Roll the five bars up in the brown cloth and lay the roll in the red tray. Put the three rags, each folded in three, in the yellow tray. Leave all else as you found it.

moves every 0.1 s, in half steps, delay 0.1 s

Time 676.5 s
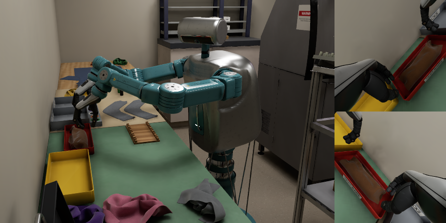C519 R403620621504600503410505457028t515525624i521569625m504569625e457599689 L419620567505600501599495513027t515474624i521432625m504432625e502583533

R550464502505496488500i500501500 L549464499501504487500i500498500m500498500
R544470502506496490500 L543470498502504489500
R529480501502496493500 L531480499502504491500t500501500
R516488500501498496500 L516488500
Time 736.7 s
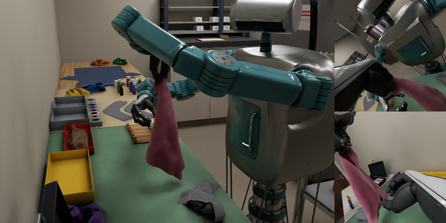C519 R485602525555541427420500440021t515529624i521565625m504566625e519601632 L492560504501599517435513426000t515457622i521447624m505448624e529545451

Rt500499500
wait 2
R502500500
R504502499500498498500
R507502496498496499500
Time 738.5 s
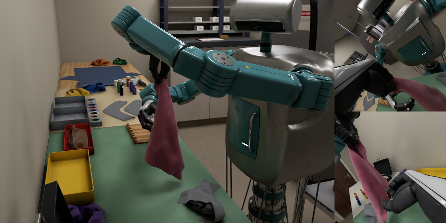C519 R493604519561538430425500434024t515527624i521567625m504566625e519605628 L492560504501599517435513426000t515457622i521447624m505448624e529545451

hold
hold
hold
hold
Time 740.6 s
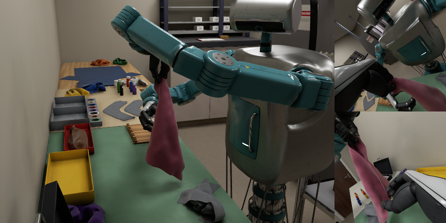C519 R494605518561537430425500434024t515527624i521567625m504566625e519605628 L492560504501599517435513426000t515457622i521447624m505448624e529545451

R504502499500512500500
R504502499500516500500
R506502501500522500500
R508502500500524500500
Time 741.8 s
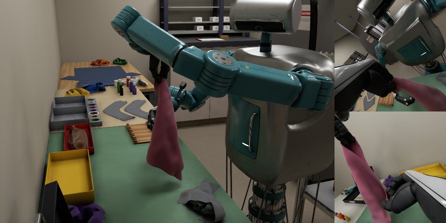C519 R496605517524537410403501474024t515527624i521567625m504566625e532615630 L492560504501599517435513426000t515457622i521447624m505448624e529545451

R508502498500524500500
R505502497500522500500
R501502498500514500500
R500502498500506500500
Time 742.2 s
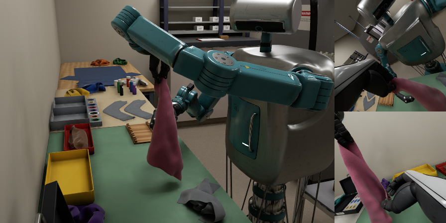C519 R497606516508537408400500492024t515527624i521567625m504566625e540624623 L492560504501599517435513426000t515457622i521447624m505448624e529545451

R500500500
hold
hold
hold
R499498502500498500500m500501500
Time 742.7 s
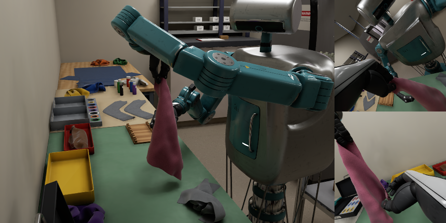C519 R497606516505537407400500495024t515527624i521567625m504566625e542626621 L492560504501599517435513426000t515457622i521447624m505448624e529545451

R496496509500496500500e488484519
R491496514500496500500t500499500i500501500m500501500e486478528
R489496515500494500500
R489494515500494500500t500498500i500501500m500501500
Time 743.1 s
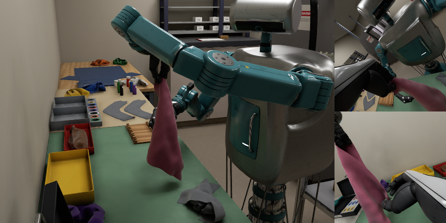C519 R496605518508537408400500492025t515527624i521567625m504567625e540623625 L492560504501599517435513426000t515457622i521447624m505448624e529545451

R490494517500494500500i500501500
R488494517500494500500i500501500m500501500
R488494517500494500500
R488494517500494500500
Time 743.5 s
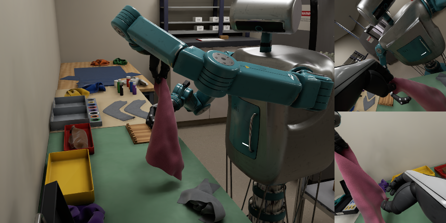C519 R494604522512537408401500487028t515525624i521568625m504568625e537617631 L492560504501599517435513426000t515457622i521447624m505448624e529545451

R489494515
R489492515
R487492515
R489492515
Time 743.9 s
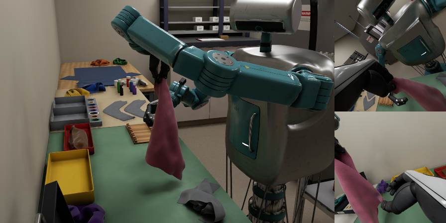C519 R491602525514537408401500485028t515525624i521568625m504568625e535612635 L492560504501599517435513426000t515457622i521447624m505448624e529545451

R494496508
R499498502
hold
hold
hold
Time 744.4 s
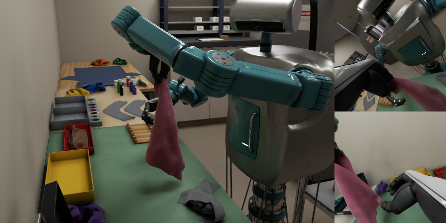C519 R490602527514537408401500485028t515525624i521568625m504568625e535610637 L492560504501599517435513426000t515457622i521447624m505448624e529545451

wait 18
R498500500500496500500
R498498499500492500500
R495496495500482500500
R492494494500474500500
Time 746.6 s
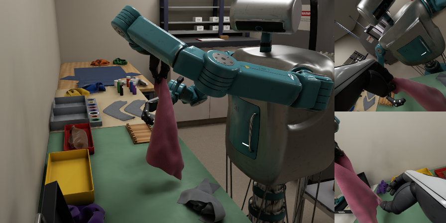C519 R490601526516537409402500482028t515525624i521568625m504568625e534609638 L492560504501599517435513426000t515457622i521447624m505448624e529545451

R490490494500468500500
R488488495500466500500
R486488495500466500500
R486488495500464500500
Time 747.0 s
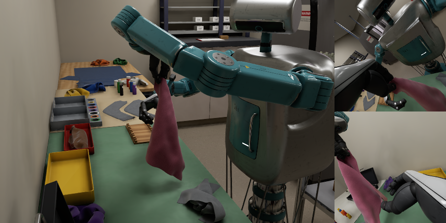C519 R489600525536538415408500461028t515525624i521568625m504568625e525598640 L492560504501599517435513426000t515457622i521447624m505448624e529545451

R490486492500462500500
R492486492500462500500
R494486491500464500500
R495488489498466500500
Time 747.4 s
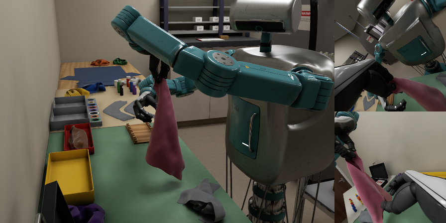C519 R487597524558538428422500438028t515525624i521568625m504568625e517598633 L492560504501599517435513426000t515457622i521447624m505448624e529545451

R499490488498472500500
R503494487500480500500
R511498487502488500500
R517500486500492500500
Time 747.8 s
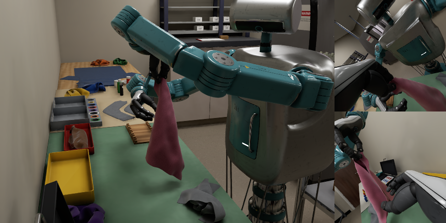C519 R488595522572537441437500423028t515525624i521568625m504568625e511600624 L492561504501599517435513426000t515457622i521447624m505448624e529545451

R519502485
R521502483
R522502482e500496502
R522502482e500496502
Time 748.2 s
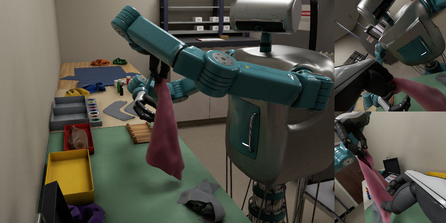C519 R492595519574537444439500420028t515525624i521568625m504568625e511601622 L492560504501599517435513426000t515457622i521447624m505448624e529545451

R519504485e500502500
R518506488
R514508490
R512512491
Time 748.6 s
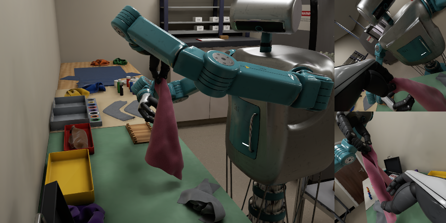C519 R496596516574537444439500421028t515525624i521568625m504568625e511601622 L492561504501599517435513426000t515457622i521447624m505448624e529545451

R509516494
R507516496
R505516497
R505516497
